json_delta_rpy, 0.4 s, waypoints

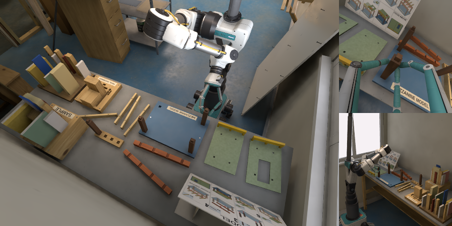R 456 78 132, 79 15 -59, 16 -99 -3, 20, tips 0 -26 199, 7 10 197, -6 10 196. Base. Camera 945 200 927, -43 -30 -85, -51 86 -5

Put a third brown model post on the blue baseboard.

{"arm": {"position": {"x": 0.2, "y": 0.1, "z": 0.0}, "grip": 0.25, "thumb": {"thumb_x": 0.0, "thumb_y": -6.5, "thumb_z": 0.0}, "index": {"index_x": 15.6, "index_y": 5.4, "index_z": 2.1}, "middle": {"middle_x": -16.6, "middle_y": 5.3, "middle_z": 2.6}}, "base": {"forward": 0.1, "left": -0.1, "turn_left": 0.0}}
